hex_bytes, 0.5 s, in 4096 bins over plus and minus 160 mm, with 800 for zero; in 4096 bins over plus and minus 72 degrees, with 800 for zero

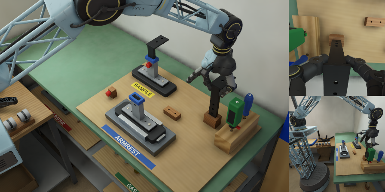R 218 848 894, 0 100 0, -69 0 72, 28, tips 0 -28 175, 30 107 170, 0 24 177, -30 107 171. Camera 1872, -4 70 72, 100 6 0

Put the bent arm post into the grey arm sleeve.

B93AE64327FA7D67FFE8E8008008008007CA81B8008008008007CA81B
